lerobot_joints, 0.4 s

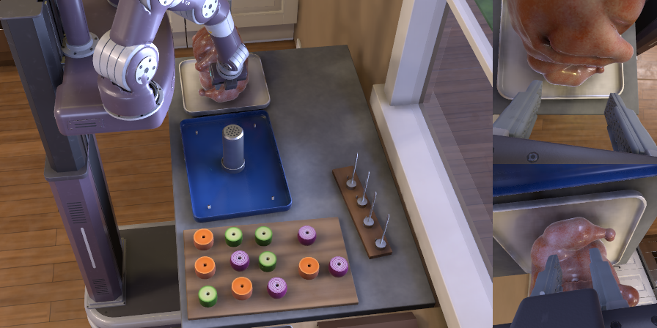R joints -46 34 84 41 88 23 44, 283 169 915, -7 50 -86, -99 -13 0, 34. L joints 55 60 19 86 19 45 10, 275 407 955, -8 -52 -85, -99 14 1, 72. Torso joints 900. Base. Camera 182 -1234 2195, 8 65 -76, 99 -12 0
{"right_j1.pos": -45.8, "right_j2.pos": 33.7, "right_j3.pos": 84.3, "right_j4.pos": 41.2, "right_j5.pos": 88.5, "right_j6.pos": 23.3, "right_j7.pos": 44.0, "right_grip.pos": 37, "left_j1.pos": 55.0, "left_j2.pos": 59.6, "left_j3.pos": 19.2, "left_j4.pos": 86.2, "left_j5.pos": 19.1, "left_j6.pos": 45.1, "left_j7.pos": 10.0, "left_grip.pos": 77, "t1.pos": 899.6, "forward.pos": 0.0, "left.pos": 0.0, "turn_left.pos": 0.0}

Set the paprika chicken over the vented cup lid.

{"right_j1.pos": -45.8, "right_j2.pos": 33.8, "right_j3.pos": 84.3, "right_j4.pos": 41.2, "right_j5.pos": 88.5, "right_j6.pos": 23.3, "right_j7.pos": 43.9, "right_grip.pos": 37, "left_j1.pos": 55.0, "left_j2.pos": 65.4, "left_j3.pos": 20.4, "left_j4.pos": 81.9, "left_j5.pos": 20.3, "left_j6.pos": 40.9, "left_j7.pos": 8.2, "left_grip.pos": 77, "t1.pos": 899.6, "forward.pos": -0.2, "left.pos": 0.0, "turn_left.pos": 0.0}
